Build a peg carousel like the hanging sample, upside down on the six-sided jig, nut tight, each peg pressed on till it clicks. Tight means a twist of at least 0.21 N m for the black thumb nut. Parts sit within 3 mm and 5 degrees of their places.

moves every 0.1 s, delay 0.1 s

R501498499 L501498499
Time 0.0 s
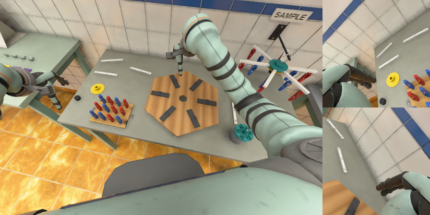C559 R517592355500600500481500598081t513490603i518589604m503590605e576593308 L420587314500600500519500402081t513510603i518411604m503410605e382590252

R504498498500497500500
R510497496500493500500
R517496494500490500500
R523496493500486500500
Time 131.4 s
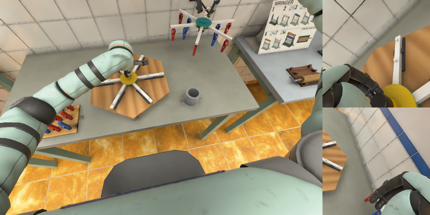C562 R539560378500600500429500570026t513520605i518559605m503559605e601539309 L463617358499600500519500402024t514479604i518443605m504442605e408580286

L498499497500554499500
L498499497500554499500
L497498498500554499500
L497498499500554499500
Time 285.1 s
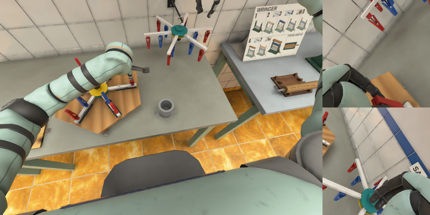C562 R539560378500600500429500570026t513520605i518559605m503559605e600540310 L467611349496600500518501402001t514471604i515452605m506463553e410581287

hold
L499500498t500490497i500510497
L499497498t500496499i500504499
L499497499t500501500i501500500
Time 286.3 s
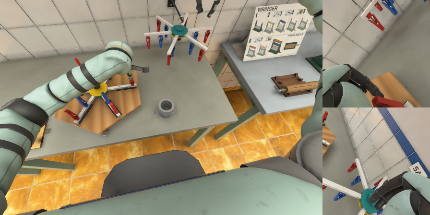C562 R539560378500600500429500570026t513520605i518559605m503559605e601540309 L467610349496600499518500402007t514475604i515448605m506463553e411580286

L495476497m500501506
L484469494t499502500i499498500m500500505
L471467489m500499503
L459474485m500500502
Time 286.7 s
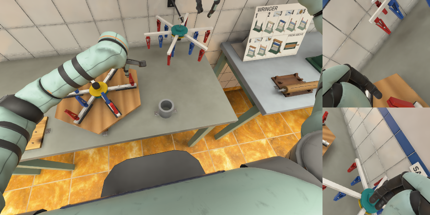C562 R539560378500600500429500570026t513520605i518559605m503559605e600540309 L462600347496600499518500402012t513478604i513443605m506464561e404575286

L451483483
L448491482500500499500
L448497482e465502464
L448500482e468503462
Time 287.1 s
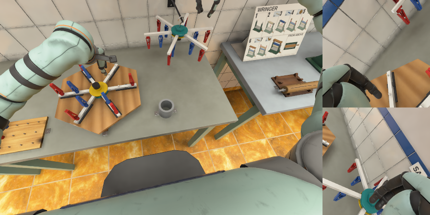C562 R539560378500600500429500570026t513520605i518559605m503559605e601539309 L442594340497600500518501402012t513478605i513443605m506464562e388573272

L448502482e470500460
L449505482e473499458
L449506482e477497457
L450507482e481497457
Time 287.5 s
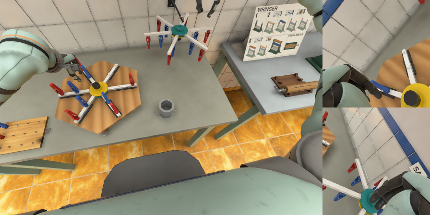C562 R539560378500600500429500570026t513520605i518559605m503559605e601540309 L421595333497600500517500402012t513478605i513443605m506464562e377573258

L450507482500499499500e484496458
L450509483e487495460
L450510483e490494461
L451510482e494495465
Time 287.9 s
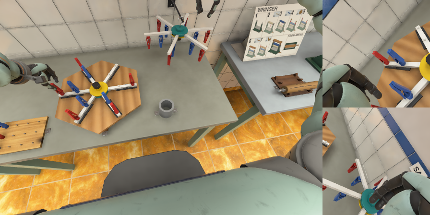C562 R539560378500600500429500570026t513520605i518559605m503559605e601539309 L396600325499600500518500402012t513478605i513443605m506464562e369570234

L451511482
L451512483
L451512483500500500500
L452512483e501503481
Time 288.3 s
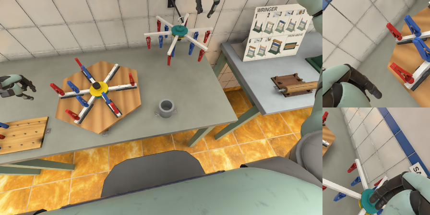C562 R539560378500600500429500570026t513520605i518559605m503559605e601540310 L374605318499600500518500402012t513478605i513443605m506464562e367568221

L452513483e502506486
L452514483e502505491
L452514483e503507494
L453515482500499500500e503510499
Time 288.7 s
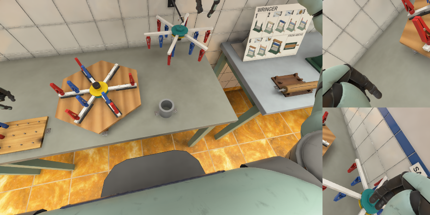C562 R539560378500600500429500570026t513520605i518559605m503559605e601540310 L352612311500600500518500402012t513478605i513443605m506464562e369571215

L454515483
L457515485
L462515487
L472512490
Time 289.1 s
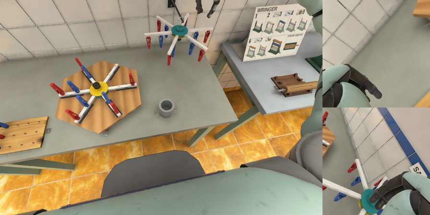C562 R539560378500600500429500570026t513520605i518559605m503559605e601540310 L331619304500600500519500402012t513478605i513443605m506464562e370575218

L484508494
L494503497
hold
L501498499500500500500
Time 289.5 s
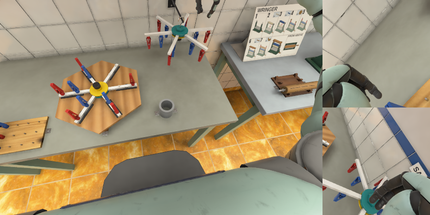C562 R539560378500600500429500570026t513520605i518559605m503559605e601540310 L324623302500600500519500402012t513478605i513443605m506464562e370576220

hold
hold
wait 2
L502498500
L503497500
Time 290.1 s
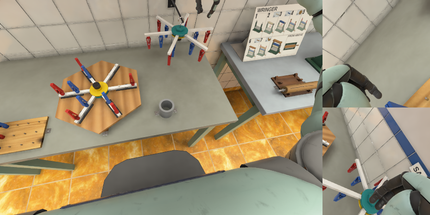C562 R539560378500600500429500570026t513520605i518559605m503559605e601540310 L324623302500600500519500402012t513478605i513443605m506464562e370576220

hold
hold
hold
L501507500
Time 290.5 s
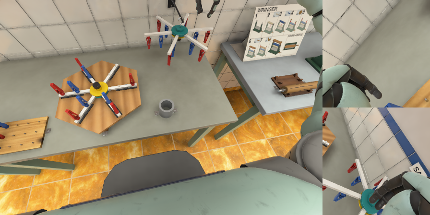C562 R539560378500600500429500570026t513520605i518559605m503559605e601540310 L325623302500600500519500402012t513478605i513443605m506464562e370576220

L501515500
L501515499
L501512499
L501506499
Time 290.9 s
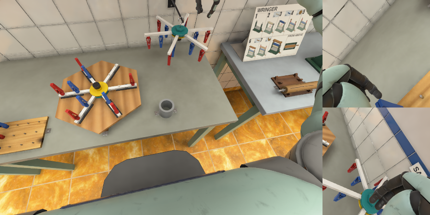C562 R539560378500600500429500570026t513520605i518559605m503559605e601540310 L325630302500600500519500402012t513478605i513443605m506464562e372580221

hold
hold
Lt500497500i500502500
Lt500495500i500504500
Lt500495500
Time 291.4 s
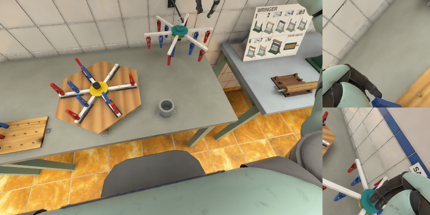C562 R539560378500600500429500570026t513520605i518559605m503559605e601540310 L325630302500600500519500402009t513476605i513445605m506464562e372580221

Lt500495500i500504500
Lt500495500i500504500
Lt500496500i500504500
Lt500495500i500505500
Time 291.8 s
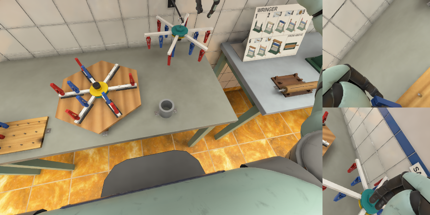C562 R539560378500600500429500570026t513520605i518559605m503559605e601540310 L325630302500600500519500402002t513471605i513449606m506464562e372580221

Lt500497499i500504499
Lt501491497i502508497m500499498
Lt501486494i502513494m500500497
hold
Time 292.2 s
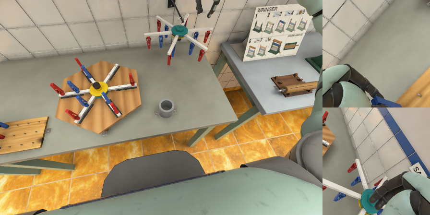C562 R539560378500600500429500570026t513520605i518559605m503559605e601540310 L325630302500600500519500402000t513470604i513450605m506463560e372580221

Lt501486495i502514495m500500497
hold
Lm500500497
hold
L501496499
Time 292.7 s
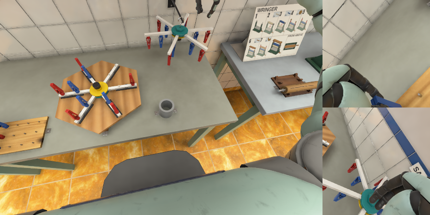C562 R539560378500600500429500570026t513520605i518559605m503559605e601540310 L325630302500600500519500402000t513470604i513451605m506463556e372580221

L503488500m500500497
L508478502
L521471506
L535469511
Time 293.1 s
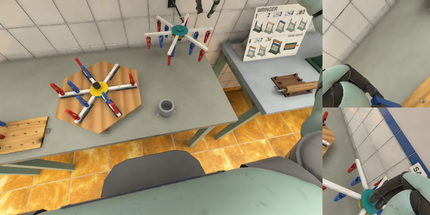C562 R539560378500600500429500570026t513520605i518559605m503559605e601540310 L329622304500600500519500402000t513470604i513451605m506463554e370576218

L544471514m500499499
L547474515
L548476515
L549477516e497492506
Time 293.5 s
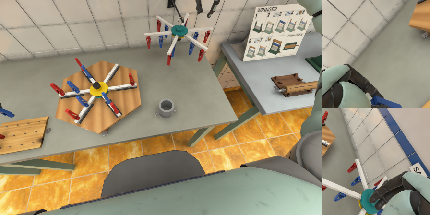C562 R539560378500600500429500570026t513520605i518559605m503559605e601540310 L349611310500600500519500402001t513470604i513451605m506462553e368569216

L549478516501500500500
L549480516
L550481516
L550482516
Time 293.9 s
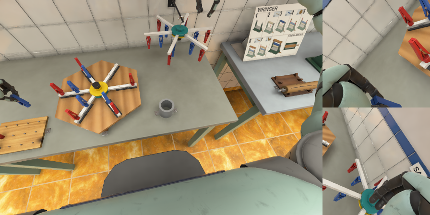C562 R539560378500600500429500570026t513520605i518559605m503559605e601540310 L371603318499600501519501402001t513470604i513451605m506462553e367565221

L550483517501500499500e502504529
L551484517e504507533
L551485517e505506536
L551486516e508506540
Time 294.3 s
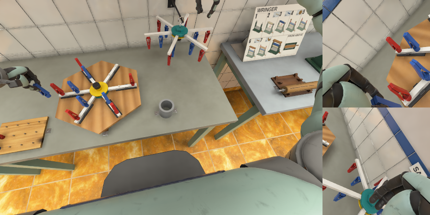C562 R539560378500600500429500570026t513520605i518559605m503559605e601540310 L393597326499600501520501402001t513470604i513451605m506462553e368567235

L551487516e511507542
L551489517
L551491517
L551493516501500500500
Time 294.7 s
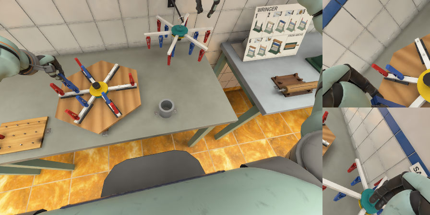C562 R539560378500600500429500570026t513520605i518559605m503559605e601540309 L416592333499600501519501402001t513470604i513451605m506462553e374569254

L551496516
L551499517
L551504516501500499500e534511538
L549511515e536515532
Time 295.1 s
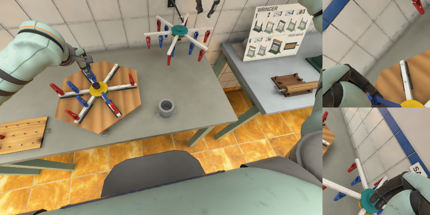C562 R539560378500600500429500570026t513520605i518559605m503559605e601540309 L436592340499600502520502402001t513470604i513450605m506462553e383570269

L540520512
L529527508
L515525504
L505518501
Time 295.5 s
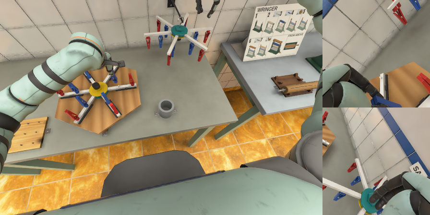C562 R539560378500600500429500570026t513520605i518559605m503559605e601540309 L452603346499600502520502402001t513470604i513450605m506462553e397579279

L500509499
L499502498
hold
hold
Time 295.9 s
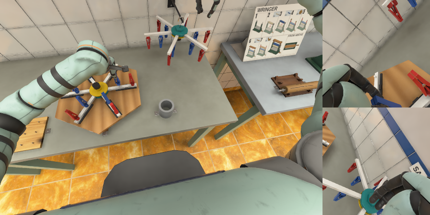C562 R539560378500600500429500570026t513520605i518559605m503559605e601540309 L453606346500600502520502402001t513470604i513450605m506462553e398580279

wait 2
L498499499
L498499498
L498499498
hold
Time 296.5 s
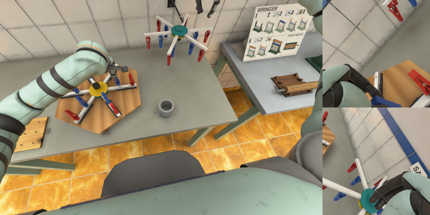C562 R539560378500600500429500570026t513520605i518559605m503559605e601540309 L452606346500600502520502402001t513470604i513450605m506462553e398580278

hold
hold
L501500498502499501500
L501502496503498501500
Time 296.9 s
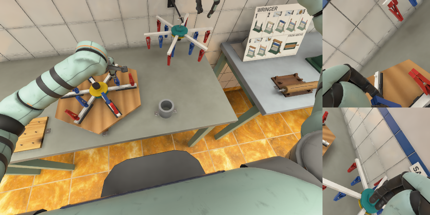C562 R539560378500600500429500570026t513520605i518559605m503559605e601540309 L452607346499600504520504402001t513470604i513450605m506462553e398581278

L500502497502499500500
L500502498501500500500
L500504499
L500506499
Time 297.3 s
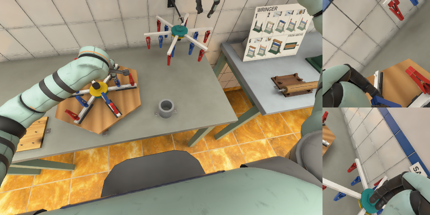C562 R539560378500600500429500570026t513520605i518559605m503559605e601540309 L452609345499600506521506402001t513470604i513450605m506462553e398582277

L500508498
L499509498
L499508499
Lt503486495
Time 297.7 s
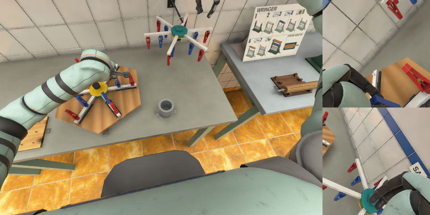C562 R539560378500600500429500570026t513520605i518559605m503559605e600540310 L452611346499600506521506402000t512469604i513450605m506462553e398583277

hold
hold
L499500498t502490497i502510497
L499497498t501497499i501504499
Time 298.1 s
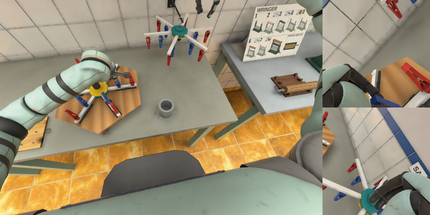C562 R539560378500600500429500570026t513520605i518559605m503559605e601540310 L452611345499600506521506402000t513469604i513450605m506462553e398583277

Lt500501500i500499500
L500498499t500501500
Lt500501500i500498500
Lt500502500i500498500
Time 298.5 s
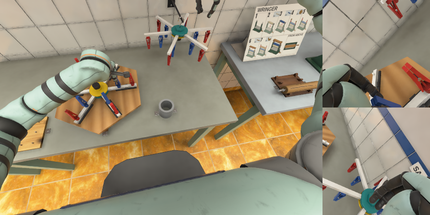C562 R539560378500600500429500570026t513520605i518559605m503559605e601540309 L452610345499600505521506402004t513472604i513448605m506462553e398583277

Lt500502500i500498500
hold
Lt500502500m500501504
L499497499t500503500i499499500m500500505
L499487498t500505500i499497500m499500505
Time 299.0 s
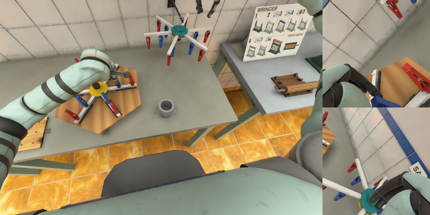C562 R539560378500600500429500570026t513520605i518559605m503559605e601540309 L452610345499600505521506402007t513474604i513446605m506463555e398583277

L496476497
L485468492i500498500
L472465487m500500502
L461471482499500500500
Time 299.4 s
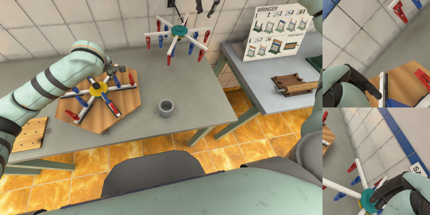C562 R539560378500600500429500570026t513520605i518559605m503559605e601540309 L448600343499600506521506402012t512478604i513443606m505463558e392577275

L454481479m500500502
L450490477499500500500m500500502
L449495477
L450499477499500500500
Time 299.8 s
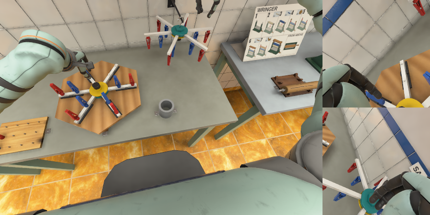C562 R539560378500600500429500570026t513520605i518559605m503559605e601540309 L428593334499600505521505402013t512478604i513443606m505463561e377571259

L450501477498500500500m500500501
L451503477e481491452
L452506477499501500500
L451507477
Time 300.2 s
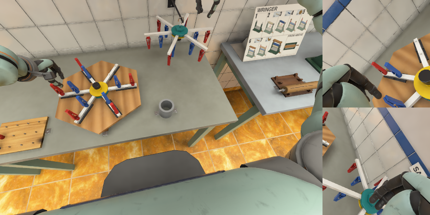C562 R539560378500600500429500570026t513520605i518559605m503559605e601540309 L406594324500600504520503402013t512478604i513443606m505463562e368566237

L451508477
L452509477e497490460
L452510478499500501500e500496466
L452512478
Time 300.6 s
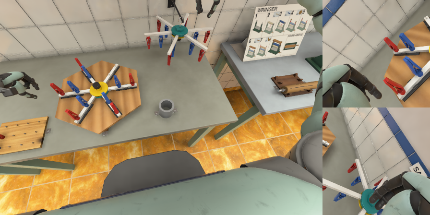C562 R539560378500600500429500570026t513520605i518559605m503559605e601540310 L384598315500600503520503402013t512478604i513443606m505463562e366561218

L453513478499500500500
L453513478
L453514477e505510482
L454516478499500501500e505513487
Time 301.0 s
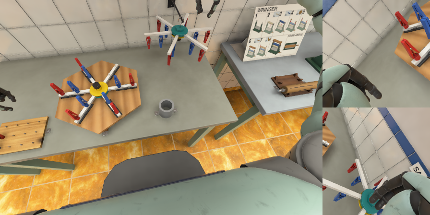C562 R539560378500600500429500570026t513520605i518559605m503559605e601540310 L362604306501600502519502402013t512478604i513443606m505463562e368563207

L455517478e504513493
L455518478e504514496
L456519479499500501500e503514501
L460520481e503516505
